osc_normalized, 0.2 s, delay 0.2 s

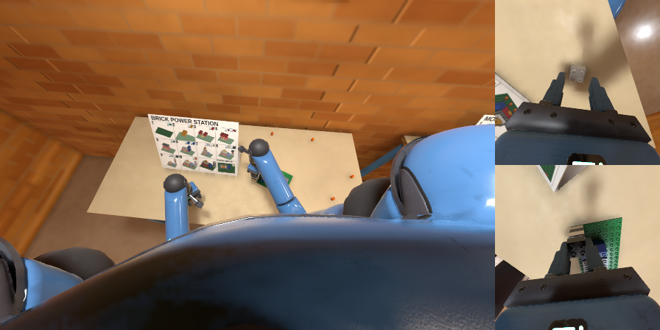R 396 -124 832, 0 0 -100, 76 -65 0, 30. L 339 195 797, 0 0 -100, -48 88 0, 47. Base. Camera 90 -13 1582, 42 -9 -90, -22 -98 0

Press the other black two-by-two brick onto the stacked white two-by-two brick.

[0.000, 0.000, -0.006, 0.000, 0.000, 0.000, 0.98, 0.000, 0.000, 0.000, 0.000, 0.000, 0.000, 0.01, 0.000, 0.000, 0.000]
